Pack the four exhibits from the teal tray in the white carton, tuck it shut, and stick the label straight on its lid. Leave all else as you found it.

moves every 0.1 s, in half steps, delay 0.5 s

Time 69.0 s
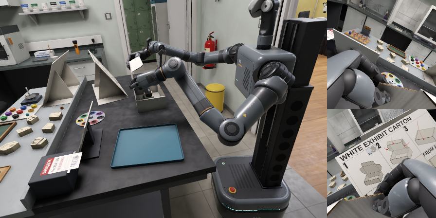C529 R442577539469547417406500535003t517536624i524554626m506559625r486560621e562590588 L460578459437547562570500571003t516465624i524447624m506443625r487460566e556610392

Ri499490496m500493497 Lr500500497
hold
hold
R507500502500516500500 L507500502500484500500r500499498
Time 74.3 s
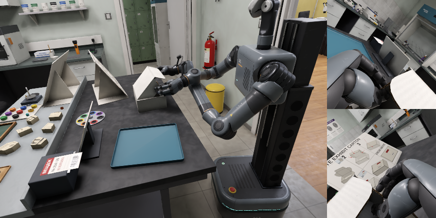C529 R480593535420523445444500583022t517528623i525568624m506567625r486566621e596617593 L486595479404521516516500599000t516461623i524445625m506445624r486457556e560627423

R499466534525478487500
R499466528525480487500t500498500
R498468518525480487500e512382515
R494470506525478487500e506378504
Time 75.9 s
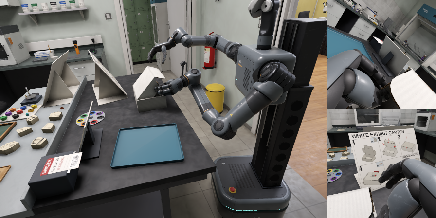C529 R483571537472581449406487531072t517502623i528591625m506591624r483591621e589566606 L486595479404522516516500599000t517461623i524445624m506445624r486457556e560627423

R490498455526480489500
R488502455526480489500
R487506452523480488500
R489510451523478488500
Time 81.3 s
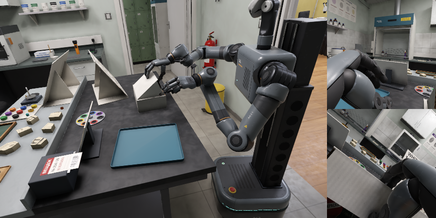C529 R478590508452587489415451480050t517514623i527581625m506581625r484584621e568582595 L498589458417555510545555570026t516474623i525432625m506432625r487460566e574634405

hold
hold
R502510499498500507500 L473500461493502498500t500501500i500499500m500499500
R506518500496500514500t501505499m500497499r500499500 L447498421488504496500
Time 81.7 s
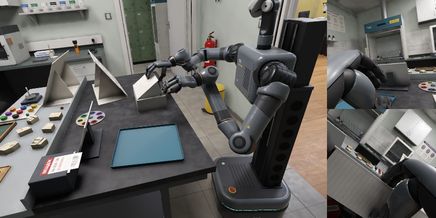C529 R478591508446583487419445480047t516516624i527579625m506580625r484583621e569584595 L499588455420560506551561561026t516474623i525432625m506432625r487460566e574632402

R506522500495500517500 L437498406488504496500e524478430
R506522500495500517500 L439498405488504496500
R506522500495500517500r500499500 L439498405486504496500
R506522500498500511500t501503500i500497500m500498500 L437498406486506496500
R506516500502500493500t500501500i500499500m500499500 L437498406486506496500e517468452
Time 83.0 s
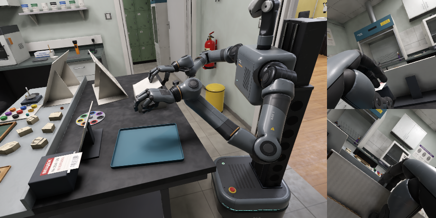C529 R482598508445583487420443481052t516513623i527581625m506582624r484583621e573587597 L468587409425566497560569541028t516475623i526431625m506431625r487460566e583618374

R503504501505500479500 L439500411486504496500e476456487
R503512503504500486500 L442520427488504496500
R505520502m500496499 L448544444488506496500
R505522502 L454572467486506496500
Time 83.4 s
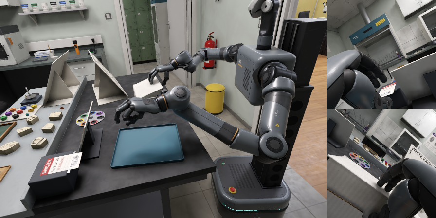C529 R483599509458590490412457479052t516513623i527582625m506583625r484582621e570582596 L454587388428569492564570532028t516475623i526431625m506431625r487460566e580610370

R505522502 L461586486486504496500
R503522501m500496500e506502504 L478562497
R501518502m500496500 L492522501
Rm500496500 L500502500498500501500
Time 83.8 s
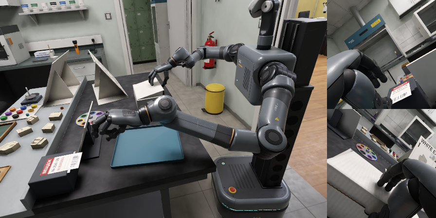C529 R484601509469595493408469478053t516513623i527582625m506584625r484582621e568580595 L441590370430571488567570523028t516475623i526431625m506431625r487460566e575603369

L502498499
R499504498 L502500499
hold
hold
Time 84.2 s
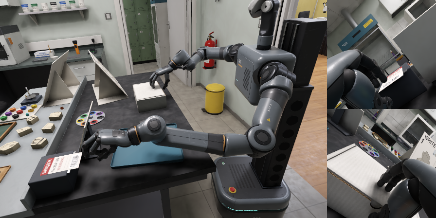C529 R484605509469595493408468478051t516513623i527581625m506582624r484582621e569581596 L434603367431571485569571516028t516475623i526431625m506431625r487460566e572608373

R497470503501496497500t501503500i500497500m500496501r500497500 L475498500t500499500i500502500m500502500
R492442507502490495500t501505500i500495500m500495501r500495500 L449500501t501497500
R484448514502482495500i500495500m500495500r500495500 L449502501t500499500m500501500
R480472520504472492500t500504500i500495500m500495500r500495500 L461504497t501497500i500501500m500502500
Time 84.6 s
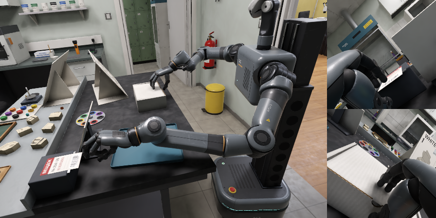C529 R485605509469595493408468478051t516513623i527581625m506581624r484582621e569581596 L435603367431571484569571515028t516475623i526431625m506431625r487460566e572608373

R478482527506468492500t500504500i499495500m500495500r500495500 L466502495t500501500m500499500
R477482525506468492500i499495500m500495500r500495500 L471502496502500499500t500499500i500502500m500503500
R475484526505468490500t500503500i499494500m500495500r500495500 L482500496t500497500i500504500m500505500
R475484524505468490500t500503500i499494500m500495500r500495500 L495496498500500500500i500505500
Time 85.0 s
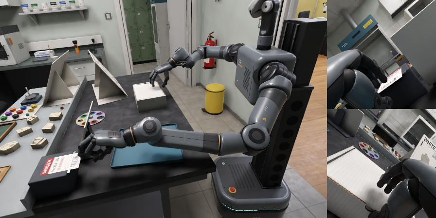C529 R483598510472596492408471472044t517517623i526578625m506577625r485578621e569576596 L428603367431571484569571515024t517473623i525432625m506432625r487460566e565606378

R476484523506468492500t500504500i499494500m500495500r500494500 L500494500t500497500i500505500m500505500
R479484524506468492500t500504500i499494500m500495500r501494500 L500492500t500497500i500505500m500505500
R477484525506468492500t500504500i499494500m500495500r500494500 L499492498t500497500i500505500m500505500
R476486523506468492500t500504500i499494500m500495500r501494500 L498494501t500497500i500505500m500505500
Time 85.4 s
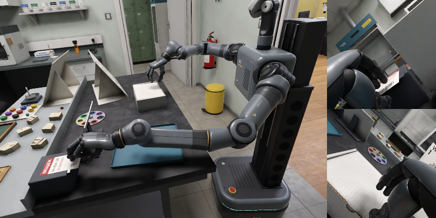C529 R479594515480598491416478451033t517521623i526571625m506570625r485572621e569571597 L421603366431571485569570516022t517473623i525434625m506434625r487460566e558603382

R476484523506468492500t500504500i499494500m500495500r501494500 L498494501t500497500i500505500m500505500
R476484523506468492500t500504500i499494500m500495500r501494500e462490465 L500494500t500497500i500505500m500505500
R476486523506468492500t500505500i499493500m500495500r501494500e458482460 L499492498t500496501i500505500m500504500
R476484523506468492500t500505500i499494499m500495500r501494500e458484453 L500494500
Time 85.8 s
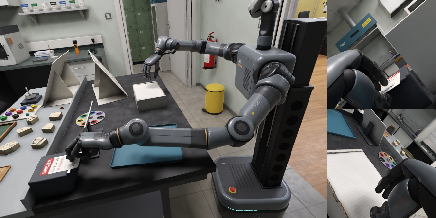C529 R474591521490599491429486431022t517525623i525564625m506564625r486565621e564569593 L420602366431571485569571516012t517469623i525440625m506441625r487460566e558602382

R476484523506468492500t500505500m500495500r500495500 L500496500t500499500i500501500
R478488523506470492500t500505500m500496500 Lt500493497i500504498m500504497r500500499
R486490514505482496500t500505500 Lt501486495i499507497m500508496r500500497
Rt500505500 Lt502481493i499510496m500510495
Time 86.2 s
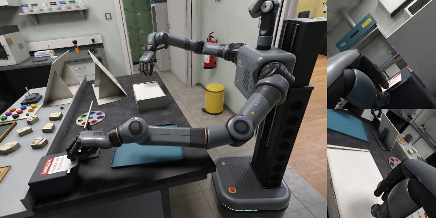C529 R469588526498600493447493415011t517529624i524557625m506558625r486558621e556567586 L420601366431571484569571516002t517465623i524446625m506446625r487460566e558601382

Rt500505500 Lt502483493r500500497
R501500502500500500500i500501500m500499500 Lt502483493i499510496m500510495r500500497
Rt500505498i500497499m500498499 Lr500500497
Rt501511496i499492498m500496498 Lr500500497
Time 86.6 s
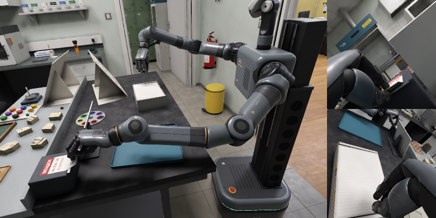C529 R464585531506600497468499405000t517535624i524551624m506552625r487552621e548564575 L420600366431571484569571516000t517463623i524448624m506448624r487460566e558601382

Rt502518493i499488496m500495497 Lr500500497
Rt501510496i499493497m500497498 L502488499
Rt501502499i500498499m500501500 L502470499r500499498
Rt501501499i500499499m500501500 L505446502
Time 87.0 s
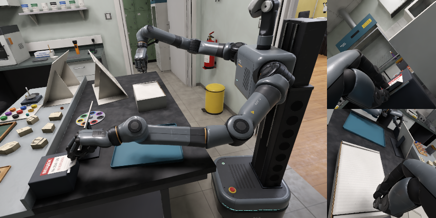C529 R464585531506600498469500405000t517540624i524553625m506551625r487552621e548564574 L420600366431571484569571516000t517462623i524449624m506449624r487460562e558601382

Rt501501499 L512428504e504464475
Rm500499500 L526424508r500499499e521466465
L546432511499500503500e538482457
L572456519499500504500e560502449
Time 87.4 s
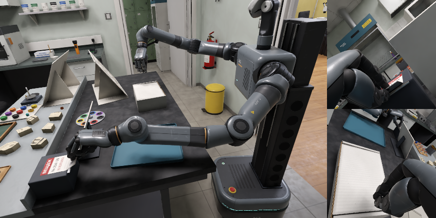C529 R464585531506600498469500405000t516542623i524551625m506550624r487552621e548564574 L420598365431571484569571516000t517461623i524449624m506449624r487460559e557599381

L594478526499500504500
L604490531498500505500
L604494535498500507500
R501500502 L592496544
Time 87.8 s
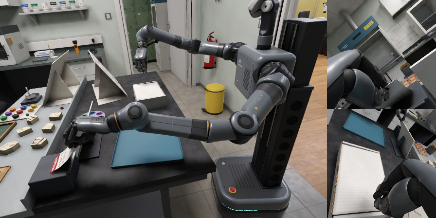C529 R464585531506600498469500405000t516540622i524552624m506551624r487552621e548564574 L424584367431571484569571516000t517461622i524449624m506450624r487458557e562594374

L579498555499500504500
L562498567498500505500e534520494
Rt501503500i500497500 L547500579499500504500e512522504
L529502594499498504500e487528517
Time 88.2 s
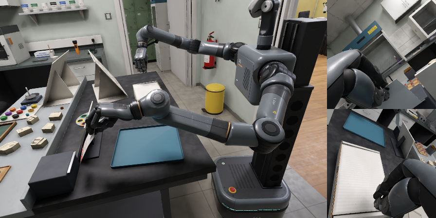C529 R464585531506600498469500405000t516540622i524551624m506550624r487552621e548564574 L445580373428568483566574515000t517461622i524449624m506450624r487458557e580598364

Ri500497499 L516504605499498504500e467528527
L511502609498500507500e456524532
L510502611
R501500497 L509502609499500504500
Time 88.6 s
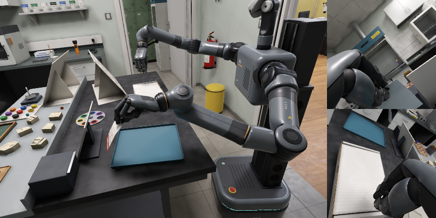C529 R464585531506600498469500405000t516540623i524552624m506550624r487552621e548564575 L461579386426565483563576514000t517461622i524449624m506450624r487458557e588602362

L509502609499500504500
R500500500 L508504612499500504500e444520556
L508504612499500504500e445514560
Ri500498499 L510504611499500504500e447514566
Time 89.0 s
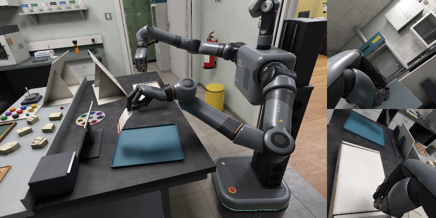C529 R464585531506600498469500405000t517540623i524551625m506550624r487552621e548564575 L464580409423561482560579514000t517461622i524449624m506450624r487458557e579608370

L510502611499500504500e449512571
Rt500502499 L510502611498502507500e452508574
L508502612e457504577
L509504609499500504500e459500582
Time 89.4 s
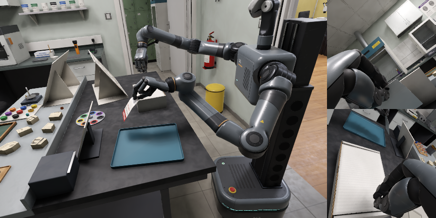C529 R464585531506600498469500405000t517540623i524551625m506550624r487552621e548564575 L466580433421558481557581514000t517461622i524449624m506450624r487458557e566613382

L510504611499500504500e464496583
Rt501503500 L510504611499500504500e469494585
R496500501 L509504609499500504500e476490587
R473502507t501503499 L509508609499500504500e480488588
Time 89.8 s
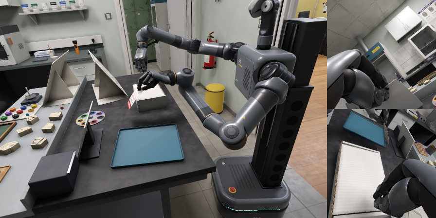C529 R464585531506600498469500405000t516540623i524552625m506550624r487552621e548564575 L468581458419555480553584513000t517461622i524449624m506450624r487458557e556615399

R455504512i500497499 L509510609498502505500e487486588
R466504506 L508512607499502504500e492484586
L509516597499500504500e498482579
L513524561t503484494i499511495m500508496r500499499
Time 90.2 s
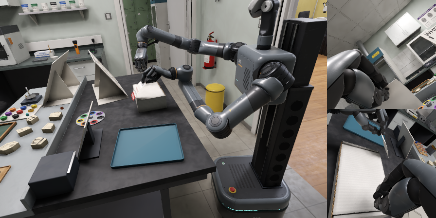C529 R464585531506600498469500405000t516540623i524552624m506550624r487552621e548564574 L470582482417552479550586512000t517461622i524449624m506450624r487458557e548613418

R503498503 L514534527
L515538505
L515536501
R499500498500502500500i500498500 L516532503
